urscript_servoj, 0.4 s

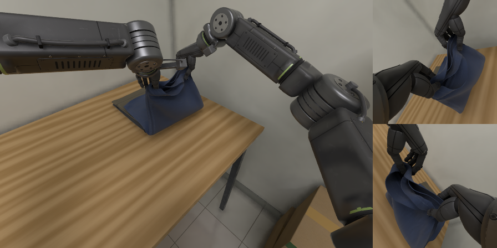R joints 92 31 -69 64 95 -67 -18, 666 -122 1016, 8 10 -99, 63 76 13, 3, tips 15 32 104, 19 49 107, 5 48 107, -11 41 103, -23 40 92. L joints 122 12 -112 88 75 -64 82, 602 -20 1016, 17 -1 -99, -99 2 -17, 0, tips 17 -40 100, 17 -54 106, 4 -50 106, -11 -44 103, -24 -44 92. Torso joints 605. Base. Head -12 42. Camera 137 -18 1282, 73 -15 -67, -21 -98 0
servoj([1.6034, 0.5388, -1.2115, 1.1242, 1.6620, -1.1764, -0.3189]) # right
rq_move(244) # right
set_thumb([0.015, 0.032, 0.104]) # right
set_index([0.019, 0.049, 0.107]) # right
set_middle([0.005, 0.048, 0.107]) # right
set_ring([-0.011, 0.041, 0.103]) # right
set_little([-0.023, 0.040, 0.092]) # right
servoj([2.1304, 0.2180, -1.9551, 1.5443, 1.3061, -1.1215, 1.4265]) # left
rq_move(255) # left
set_thumb([0.017, -0.040, 0.100]) # left
set_index([0.017, -0.054, 0.106]) # left
set_middle([0.004, -0.050, 0.106]) # left
set_ring([-0.011, -0.044, 0.103]) # left
set_little([-0.024, -0.044, 0.092]) # left
set_torso([0.605])
set_base([0.000, 0.000, 0.0000])
set_head([-0.2088, 0.7316])

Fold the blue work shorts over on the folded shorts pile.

servoj([1.5987, 0.5364, -1.2110, 1.1230, 1.6571, -1.1704, -0.3192]) # right
rq_move(255) # right
set_thumb([0.019, 0.071, 0.079]) # right
set_index([0.016, 0.022, 0.093]) # right
set_middle([0.004, 0.032, 0.099]) # right
set_ring([-0.011, 0.038, 0.102]) # right
servoj([2.1273, 0.2189, -1.9595, 1.5470, 1.2978, -1.1186, 1.4316]) # left
set_thumb([0.018, -0.065, 0.084]) # left
set_index([0.016, -0.025, 0.093]) # left
set_middle([0.004, -0.036, 0.099]) # left
set_ring([-0.010, -0.042, 0.103]) # left
set_torso([0.608])
